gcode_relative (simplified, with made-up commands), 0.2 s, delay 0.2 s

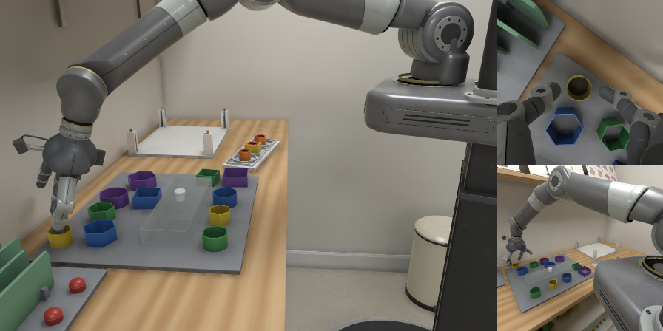R 702 497 81, 24 23 -95, 80 -60 5, 56, tips 0 -40 176, 30 124 157, 0 38 178, -30 124 157. Camera -11 1010 472, 43 -83 -35, -89 -46 -1

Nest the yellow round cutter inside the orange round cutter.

G91 G1 X0.5 Y-0.3 Z-9.1 A0.0 B0.0 C0.0 S55.9
